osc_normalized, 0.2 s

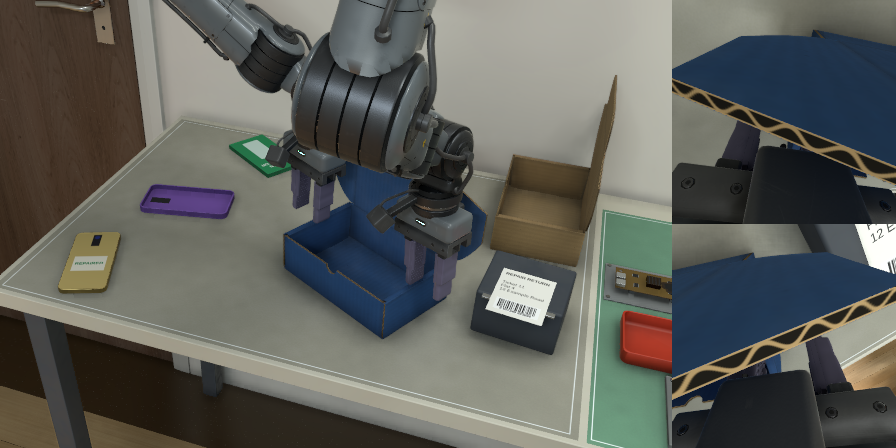R 181 -90 880, 1 -5 -100, 23 -97 5, 40. L 125 153 880, -1 4 -100, 22 -97 -4, 39. Base. Camera -357 -735 1540, 42 71 -57, 87 -49 3

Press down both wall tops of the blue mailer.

[0.000, -0.002, 0.023, 0.000, 0.000, 0.000, 0.14, 0.001, -0.001, 0.025, 0.000, 0.000, 0.000, 0.15, 0.000, 0.000, 0.000]
